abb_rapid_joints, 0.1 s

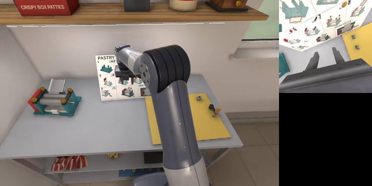R joints -21 44 62 -6 61 26, 623 192 189, 23 -1 -97, -6 -100 -1, 46. Torso joints 551. Base. Head -3 46. Camera 22 151 718, 69 -3 -72, -5 -100 0
MoveAbsJ [-20.7,44.0,62.2,-5.8,61.4,26.2], vmax, fine, tool0;
g_MoveTo 46.3;
Set_torso [551.3];
Set_base [0.0,0.0,0.0];
Set_head [-2.7,46.0];

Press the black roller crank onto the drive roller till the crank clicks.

MoveAbsJ [-14.9,42.8,64.9,-3.0,62.9,18.9], vmax, fine, tool0;
Set_base [0.0,-0.1,0.0];
